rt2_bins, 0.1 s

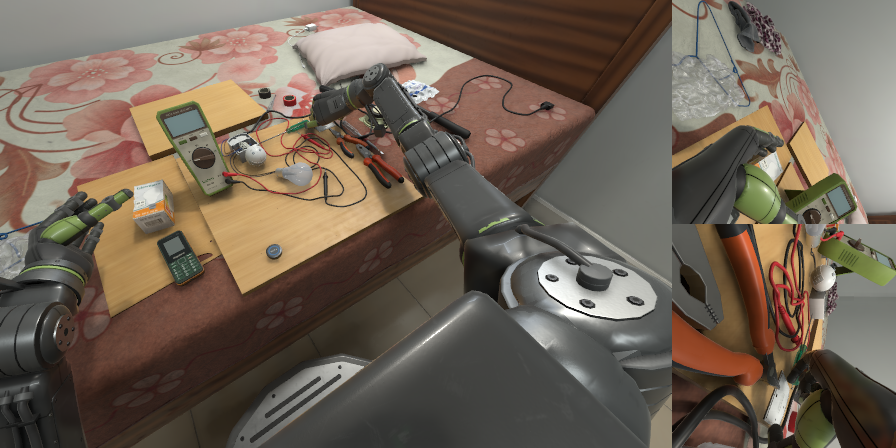R 720 -400 537, 72 -14 -68, 14 99 -5, 36, tips 15 12 112, 15 82 112, 6 44 74, -10 40 66, -22 39 60. L 527 107 673, 67 -74 0, -70 -63 34, 96, tips 15 12 123, 21 -106 124, 4 -106 125, -13 -107 122, -28 -104 102. Camera 84 -42 979, 52 -33 -79, -54 -84 0

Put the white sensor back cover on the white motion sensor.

0 129 128 127 128 128 128 172 128 130 126 128 126 126 128 128 128 128 128 128 128 128 128 128 128 128 128 128 128 0 128 128 128 128 128 128 128 128 128 128 128 128 128 128 128
